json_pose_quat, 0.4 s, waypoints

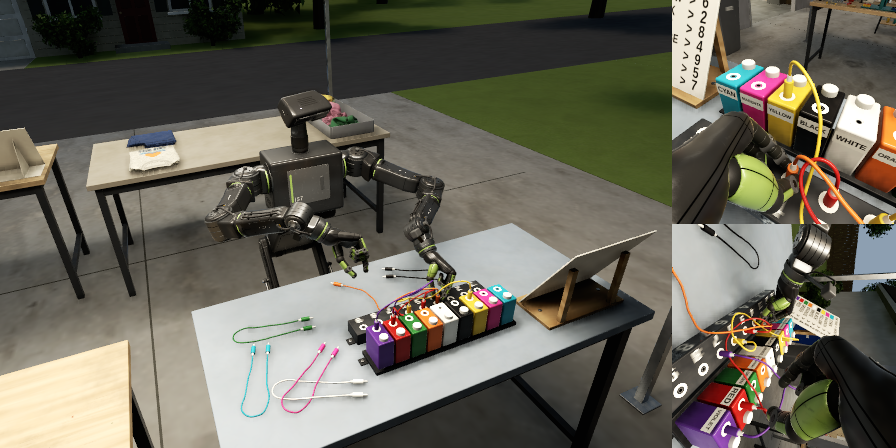R 647 -53 215, 68 14 -72, -20 98 0, 13, tips 15 27 124, 15 67 125, 6 43 74, -10 40 66, -22 39 59. L 677 198 63, 46 -44 -78, -70 -72 -1, 0, tips 19 -35 123, 16 -56 126, 7 -45 62, -10 -43 56, -22 -42 51. Base. Camera 1576 -479 935, -81 32 -49, 39 92 -4
{"right": {"position": [0.647, -0.053, 0.215], "rotation": [0.375, -0.091, 0.922, 0.040], "gripper": 0.013, "thumb": [0.015, 0.027, 0.124], "index": [0.015, 0.067, 0.125], "middle": [0.006, 0.043, 0.074], "ring": [-0.010, 0.040, 0.066], "little": [-0.022, 0.039, 0.059]}, "left": {"position": [0.677, 0.198, 0.063], "rotation": [0.122, 0.872, -0.357, 0.311], "gripper": 0.000, "thumb": [0.019, -0.035, 0.123], "index": [0.016, -0.056, 0.126], "middle": [0.007, -0.045, 0.062], "ring": [-0.010, -0.043, 0.056], "little": [-0.022, -0.042, 0.051]}, "base": [0.000, 0.000, 0.000]}

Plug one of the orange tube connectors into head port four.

{"right": {"position": [0.648, -0.053, 0.215], "index": [0.015, 0.066, 0.125], "middle": [0.006, 0.044, 0.073], "little": [-0.021, 0.039, 0.059]}, "left": {"position": [0.676, 0.196, 0.065], "rotation": [0.123, 0.874, -0.358, 0.304], "thumb": [0.020, -0.035, 0.123], "index": [0.016, -0.057, 0.126], "ring": [-0.011, -0.043, 0.056], "little": [-0.021, -0.041, 0.051]}}
